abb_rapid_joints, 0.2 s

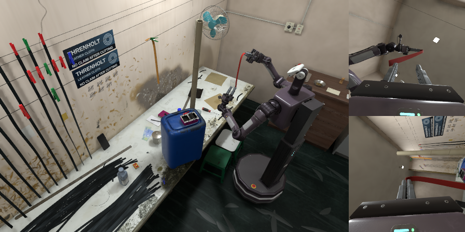R joints 67 15 -31 96 -32 18 -15, 491 106 817, 0 90 44, 7 44 -90, 2. L joints 10 32 -25 93 29 76 11, 483 176 505, 4 -48 88, 3 88 48, 50. Torso joints 699. Base. Camera -627 1477 1706, 61 -38 -69, -52 -86 1
T_ROB_R: MoveAbsJ [67.1,14.6,-30.6,96.4,-32.0,17.6,-14.7], vmax, fine, tool0;
T_ROB_R: g_MoveTo 1.6;
T_ROB_L: MoveAbsJ [10.1,31.7,-25.4,93.1,29.4,75.9,10.8], vmax, fine, tool0;
T_ROB_L: g_MoveTo 50.0;
Set_torso [698.7];
Set_base [0.0,0.0,0.0];

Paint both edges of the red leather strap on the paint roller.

T_ROB_R: MoveAbsJ [68.3,13.9,-28.3,96.4,-32.4,17.1,-10.6], vmax, fine, tool0;
T_ROB_R: g_MoveTo 0.3;
T_ROB_L: MoveAbsJ [11.6,32.2,-26.3,92.4,29.4,76.9,9.7], vmax, fine, tool0;
